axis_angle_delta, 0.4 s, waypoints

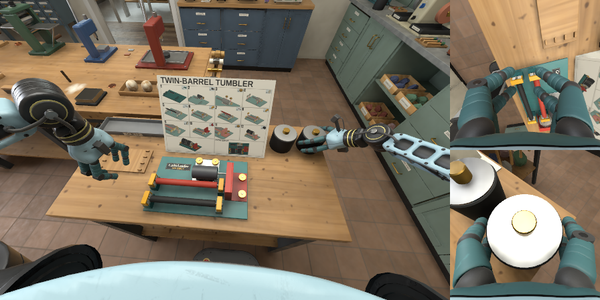R 586 -325 53, 53 47 -71, 66 -75 0, 112, tips 18 -66 131, 19 66 131, -19 66 131, -19 -66 131. L 333 338 176, 0 0 -100, 96 -27 0, 30, tips 19 23 131, 19 -23 131, -19 -23 131, -19 23 131. Base. Camera 125 6 580, 58 4 -81, 8 -100 0

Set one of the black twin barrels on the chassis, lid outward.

right position: 0.0 0.0 0.0; rotation: -0.81 -0.02 0.59 0.4; gripper: 10.0; thumb: 0.0 0.9 0.0; index: 0.0 -0.9 0.0; middle: 0.0 -0.7 0.0; ring: 0.0 0.8 0.0
left position: 0.0 0.0 0.0; rotation: 0.97 0.21 0.13 0.3; thumb: 0.0 -0.1 0.0; middle: 0.0 0.0 0.0; ring: 0.0 0.0 0.0
base: -0.1 0.0 0.0
